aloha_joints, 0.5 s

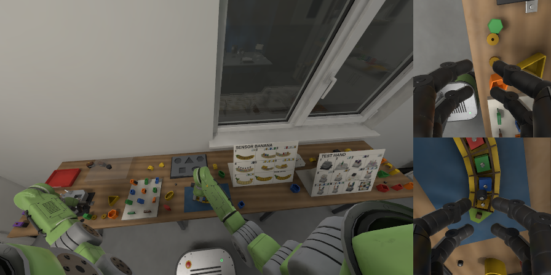R joints -27 -1 22 71 151 105 11, 440 8 61, 3 10 -99, -96 29 0, 22, tips 18 -19 146, 18 19 147, -18 18 147, -18 -19 147. L joints 55 7 54 30 145 109 -99, 362 600 146, 0 0 -100, 99 -16 0, 22, tips 18 19 147, 18 -19 147, -18 -19 147, -18 19 147. Torso joints 827. Base. Camera 113 -5 915, 68 -7 -73, -10 -100 0
[0.959, 0.118, 0.936, 0.518, 2.523, 1.909, -1.734, 0.18, 0.018, 0.019, 0.147, 0.018, -0.019, 0.147, -0.018, -0.019, 0.147, -0.018, 0.019, 0.147, -0.472, -0.025, 0.380, 1.241, 2.636, 1.841, 0.187, 0.18, 0.018, -0.019, 0.146, 0.018, 0.019, 0.147, -0.018, 0.018, 0.147, -0.018, -0.019, 0.147, 0.827, 0.000, 0.000, 0.000]

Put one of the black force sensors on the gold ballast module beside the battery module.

[0.958, 0.118, 0.936, 0.518, 2.523, 1.909, -1.734, 0.17, 0.019, 0.020, 0.147, 0.018, -0.019, 0.147, -0.018, -0.018, 0.147, -0.018, 0.018, 0.147, -0.466, -0.024, 0.363, 1.238, 2.667, 1.800, 0.206, 0.18, 0.018, -0.020, 0.147, 0.018, 0.020, 0.147, -0.018, 0.019, 0.146, -0.018, -0.019, 0.146, 0.827, 0.000, 0.000, 0.000]
